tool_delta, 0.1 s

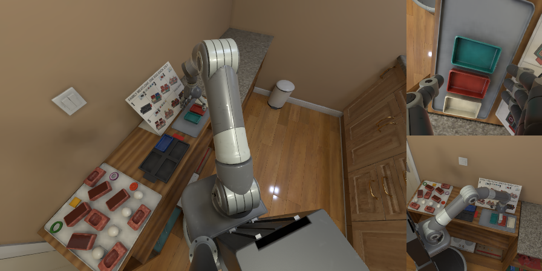R -64 701 695, 0 100 0, -97 0 25, 119, tips 0 -72 176, 30 70 178, 0 70 178, -30 70 178. Base. Camera 789, 0 84 55, 100 0 0

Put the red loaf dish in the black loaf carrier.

R476491509500499513501t500499500i500500500m500500500r500500500 B500500500
